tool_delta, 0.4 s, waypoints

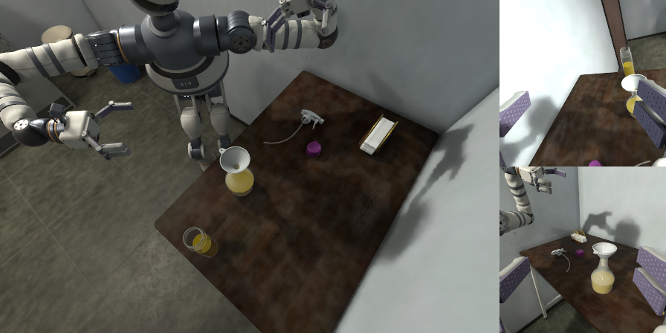R -328 450 354, 99 9 11, 11 3 -99, 120. L 84 334 492, -13 29 -95, -89 40 24, 120. Camera 737, -5 89 46, 100 6 0

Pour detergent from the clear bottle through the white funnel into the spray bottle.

R437585536469497503500 L500500500500500500500
